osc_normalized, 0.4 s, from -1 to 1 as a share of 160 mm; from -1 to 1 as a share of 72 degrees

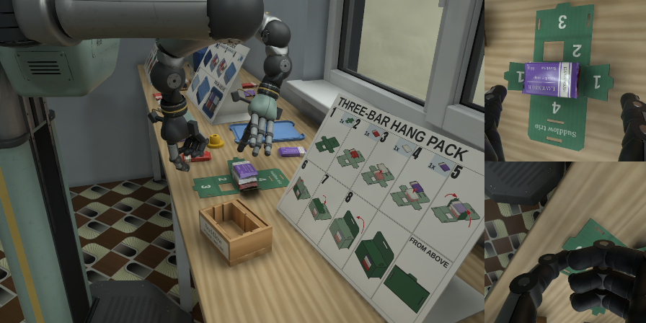R 296 -24 71, 9 12 -99, 55 82 15, 0, tips 0 0 146, 23 11 108, 0 11 108, -23 11 108. L 455 58 80, -35 -39 -85, -25 91 -32, 126, tips 0 73 146, 23 -101 130, 0 -73 147, -23 -95 136. Base. Camera 428 -944 515, 1 90 -43, 100 -1 0

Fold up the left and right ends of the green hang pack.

[0.000, 0.003, -0.047, 0.000, 0.000, 0.000, 1.00, 0.000, 0.000, 0.000, 0.000, 0.000, 0.000, 0.000, 0.000, 0.000, 0.000, 0.000, 0.000, 0.007, -0.030, -0.092, 0.000, 0.000, 0.000, -1.00, 0.000, 0.000, 0.000, 0.000, 0.000, 0.000, 0.000, 0.000, 0.000, 0.000, -0.010, -0.012, 0.000, 0.000, 0.000]
